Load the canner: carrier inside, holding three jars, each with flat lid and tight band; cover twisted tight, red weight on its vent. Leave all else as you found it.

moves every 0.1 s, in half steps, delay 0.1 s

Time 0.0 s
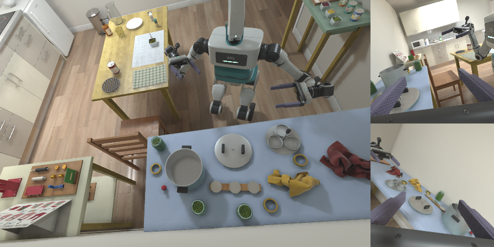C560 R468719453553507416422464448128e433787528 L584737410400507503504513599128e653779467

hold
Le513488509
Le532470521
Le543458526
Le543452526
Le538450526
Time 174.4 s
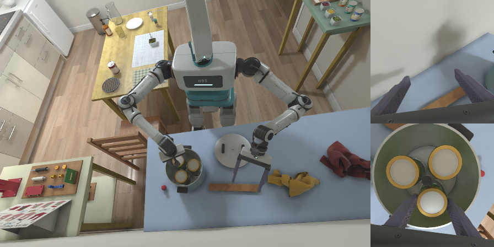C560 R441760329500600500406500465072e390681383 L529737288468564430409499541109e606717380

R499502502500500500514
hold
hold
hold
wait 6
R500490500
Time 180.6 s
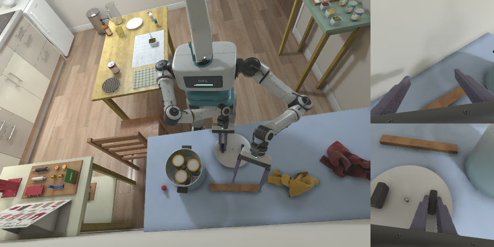C560 R507781350493579439400498509018e446699371 L529737288468564430409499541109e606717380

R484414484498474496500
R479410481499468497500 L499500502
R476410479498466499500
R476410479497466498500e408434515
R477410480498466496500e407438524
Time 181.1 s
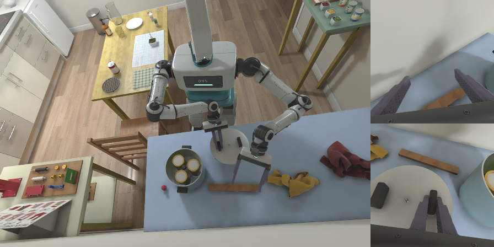C560 R502759346511579440402499481018e427683370 L528737288468564430409499541109e606717380

R476410479499466497500e404446532
R473414479499466497500e407456538
R470422477499466497500e410468543
R460440470499466497500e408486547
R448460463499466497500e410506548
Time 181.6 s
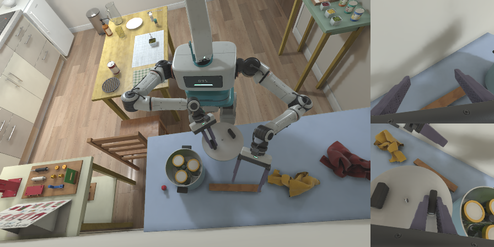C560 R492736339532580449416499446018e397669382 L529737289468564430409499541109e606717380

R438478456498466496500e415522547
R431490451497466498500e425532543
R427496451498466499500e437536540
R426498452501466498500e453540531
R426498452499466497500e467542521
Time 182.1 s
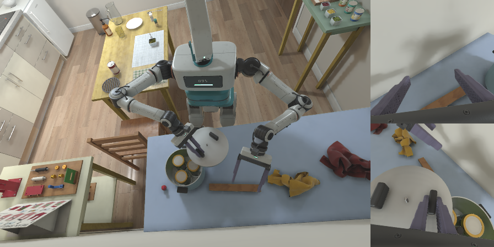C560 R474734326548579463439500420018e378678393 L528737288468564430409499541109e606717380

R428502454498464499500
R429510455498464499500
R433516457500466500500
R434522458500468500500
R441524463500468500500
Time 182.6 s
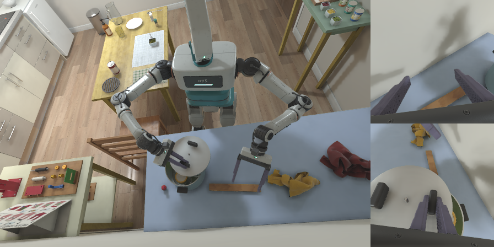C560 R454738314558579481470499405018e377689392 L528737288468564430409499541109e606717380

R453520473501476498500
R472510484501486498500
R489504495500494500500
hold
R501496503
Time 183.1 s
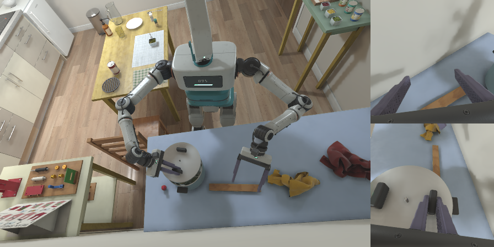C560 R447742309561579488482498402018e381692389 L528737288468564430409499541109e606717380

hold
R499494502506500499500
hold
R504496498
R506500492
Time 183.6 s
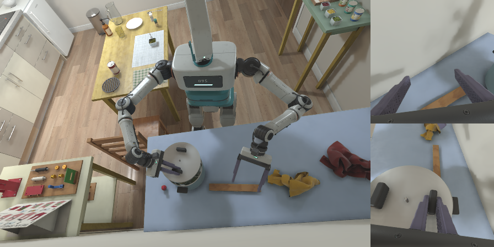C560 R446742309561579489482499402018e382692388 L528737288468564430409499541109e606717380

R508504484504500498500
R512506479
R513510480
R508514488503500499500
R502516497
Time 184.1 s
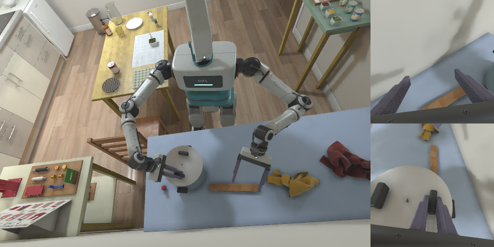C560 R449745304561579490483500402018e388694384 L529737288468564430409499541109e606717380

R500516500
R499514502
R501508503
R501502503
hold
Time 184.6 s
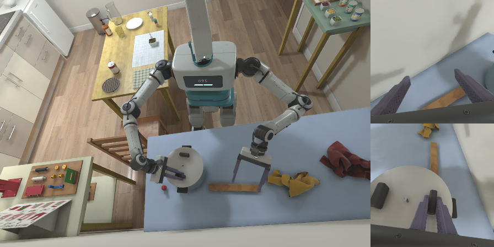C560 R449749304561579490483500401018e388696383 L528737289468564430409499541109e606717380

hold
L488500511501500498475
L473500525501498498500
L451500544504494498500
L434502559506492499500
L424500567507492497500
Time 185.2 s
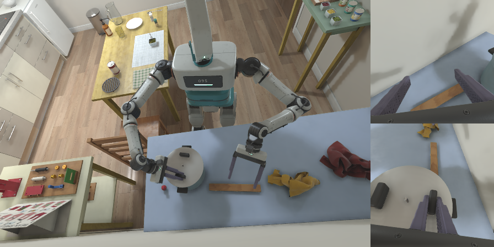C560 R449749304561579490483500401018e388696383 L523737294470566431408500539100e603718378

L420502572507492497500
L419502571507492497500
L419502571507492497500
L420500572508490498500e414488449
L419500573508490498500e415460447
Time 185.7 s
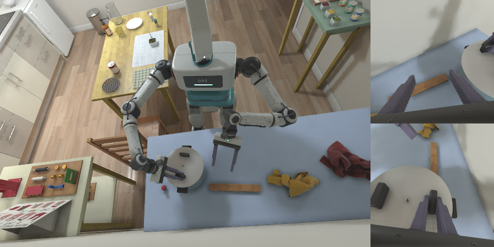C560 R449749304561579490483500401018e388696383 L501738313477570432405500532084e584723366

L419502573508492498500e413444451
L420502572508492498500e405436458
L420502572508492498500e400430466
L419500573508492498500e396424476
L420502572508492498500e391426489
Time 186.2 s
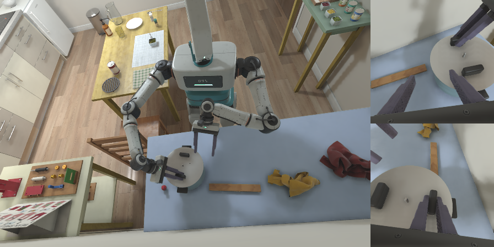C560 R449749304561579490483500401018e388696383 L477738335485575436403500523084e553703353

L421504570508492498500
Re501498498 L423510568510492500500e398432511
L430524564509492501500e409418521
L449546547507492500500e429440522
L466568533507492500500e453480516
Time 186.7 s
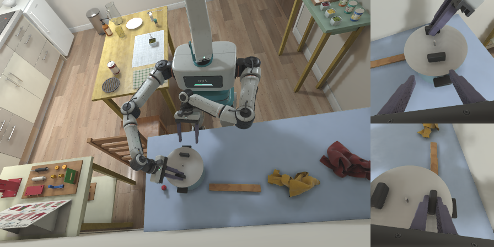C560 R449749304561579490483500401018e388695383 L457742353491579440401500514084e526686357

L482562517506494502500e472506510
L493544510504498501500
L498522503
L499506502502500501500
L500500500
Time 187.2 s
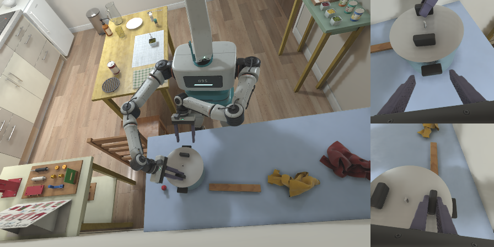C560 R449749304561579490483500401018e388695383 L453754357494582442401500510084e522688358

hold
L500500500
L499504497
L500510493
L500520486
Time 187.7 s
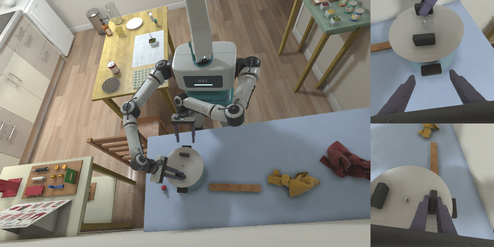C560 R449749304561579490483500401018e388695383 L453754357494582443401499510084e522689358

L499528480
L500530478
L499528480
L498522484
L500514490500500500500
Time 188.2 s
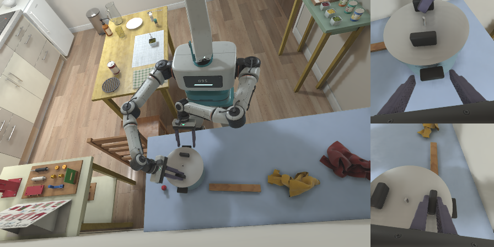C560 R449749304561579490483500401018e388695383 L453762351494582443401500510084e524692358

hold
hold
L500500500500500500460
L500500500500500500460
L500500500500500500460
hold
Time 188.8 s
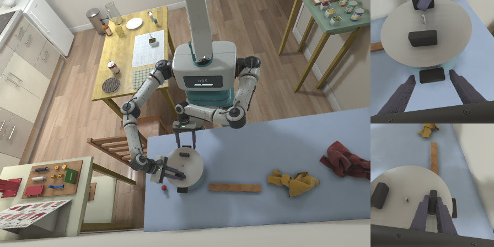C560 R449749304561579490483500401018e388695383 L453763350494582443400500510065e524693357

L500500500500500500460
L500500500500500500490
L500500500500500500490
L500500500500500500490
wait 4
R497498501503504499500
R494498501503510499500
R491498503503518499500
R488498504503524499500
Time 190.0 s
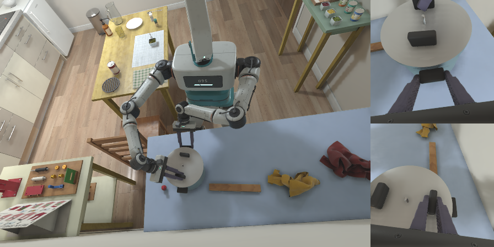C560 R449749304560579487478500403018e385695386 L453763350494582443401500510060e524693357

R486498503503526499500
R485498504503526499500
R485498504503528499500
R486498507503528499500
R486498507503528499500
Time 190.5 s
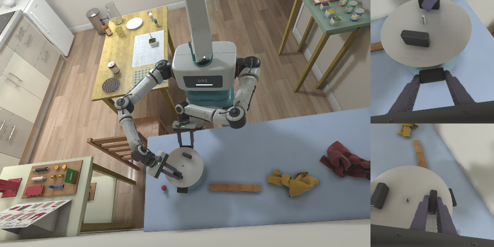C560 R445749305555579471453500412018e376693393 L453763350494582443401500510060e524693357

R487498508503528499500
R487498508503528499500e482476524
R488498511503528499500e483476522
R488498511504530498500
R489498512504528498500
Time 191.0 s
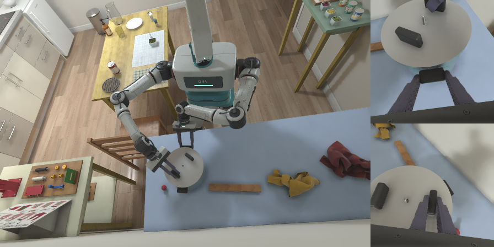C560 R441749307545579458432500427018e371688399 L453763350494582443401500510060e524693357

R491498510504524498500
R493498510504522498500
R493498510504522498500
R493498510502520497500
R496498509502518497500
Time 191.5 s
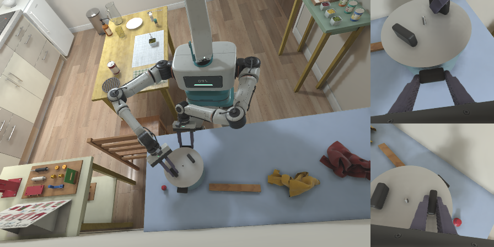C560 R439749309537579451419500441018e369686402 L453763350494582443401500510060e524693357

R496498509502518497500
R495498511502520497500
R494498513501522498500
R494498513501520498500
R496498509500518500500 L498500499500496500500
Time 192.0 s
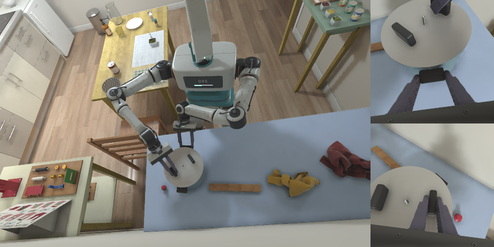C560 R438749309534579448415501447019e369685402 L453763350493582443401500511060e524693357

R498498511
hold
R498498511500516500500
hold
hold
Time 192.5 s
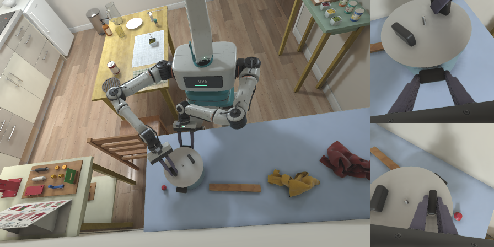C560 R438749309533579448414502449019e369685402 L453763350493582443401500512060e524693357

R498500511496514502519 L498500499500494500518
hold
hold
hold
hold
